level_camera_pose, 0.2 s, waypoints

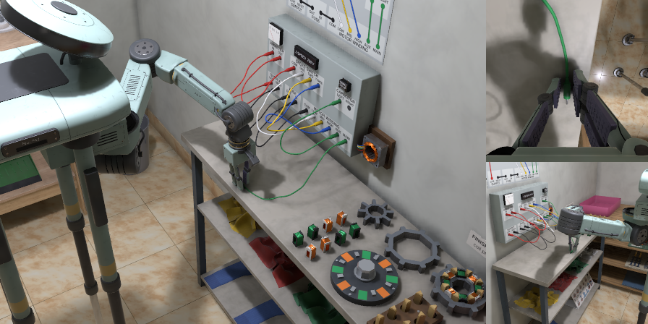R 10 1199 1424, 6 100 4, -82 7 -57, 19. Base. Camera 1223, 1 62 78, 100 -1 0
R502800606506600504418507443019 B500500500

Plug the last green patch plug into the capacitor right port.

R502801606506600504418507443019
